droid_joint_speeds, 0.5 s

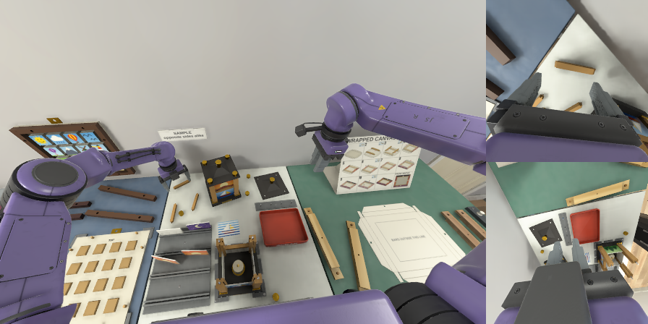R joints 143 62 47 113 79 106 -80, 450 -290 303, 0 0 -100, -100 3 0, 22. L joints 103 23 36 64 -34 -65 -110, 614 250 55, 0 0 -100, 49 -87 0, 94. Torso joints 786. Base. Camera 129 -9 701, 67 -8 -74, -11 -99 0

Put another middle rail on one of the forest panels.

[0.00, 0.00, 0.00, 0.00, 0.00, 0.00, 0.00, 0.76, 0.02, -0.10, -0.11, -0.06, 0.16, 0.03, 0.56, 0.52, 0.000, 0.000, 0.000, 0.000]
